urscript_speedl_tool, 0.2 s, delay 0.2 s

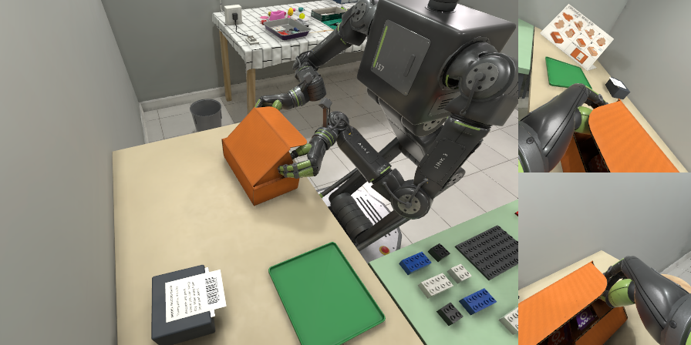R 1 523 709, -47 53 -70, -87 -19 45, 6, tips 17 39 124, 21 66 128, 4 54 125, -12 48 120, -28 52 109. L 67 521 511, -93 29 -21, -21 6 98, 0, tips 17 -39 124, 23 -54 125, 6 -52 125, -10 -43 56, -22 -42 51. Base. Camera 1415, 0 73 69, 100 -1 0

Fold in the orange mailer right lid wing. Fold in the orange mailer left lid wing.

speedl(in_tool([-0.007, -0.009, -0.017, 0.30, -0.21, -0.11]), a=5) # right
rq_move(87) # right
set_thumb([-0.006, -0.118, 0.000]) # right
set_index([-0.003, 0.097, -0.016]) # right
set_middle([0.000, 0.122, 0.005]) # right
set_ring([0.002, 0.134, 0.001]) # right
set_little([-0.006, 0.124, -0.005]) # right
speedl(in_tool([0.000, 0.000, 0.000, 0.00, 0.00, 0.00]), a=5) # left
rq_move(255) # left
set_thumb([0.000, 0.000, 0.000]) # left
set_index([0.000, 0.000, 0.000]) # left
set_middle([0.000, 0.000, 0.000]) # left
set_ring([0.000, 0.000, 0.000]) # left
set_little([0.000, 0.000, 0.000]) # left
set_base([0.000, 0.000, 0.00])
